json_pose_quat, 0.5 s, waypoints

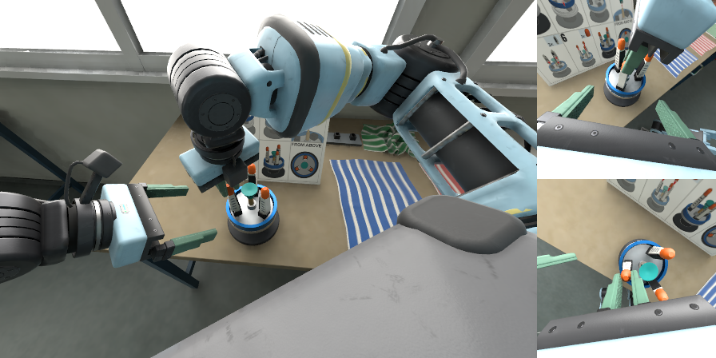R 428 -53 990, 18 2 -98, 26 -97 3, 17. L 402 23 989, 20 -76 -62, -97 -25 -1, 108. Base. Head -25 50. Camera 193 -32 1281, 58 -27 -77, -42 -91 0
{"right": {"position": [0.428, -0.053, 0.990], "rotation": [0.003, 0.987, 0.131, 0.089], "gripper": 0.017}, "left": {"position": [0.402, 0.023, 0.989], "rotation": [0.266, 0.709, -0.553, 0.347], "gripper": 0.108}, "base": [0.000, 0.000, 0.000], "head": [-0.435, 0.874]}

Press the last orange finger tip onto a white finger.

{"right": {"position": [0.429, -0.053, 0.994], "rotation": [0.005, 0.987, 0.132, 0.088], "gripper": 0.011}, "head": [-0.433, 0.875]}
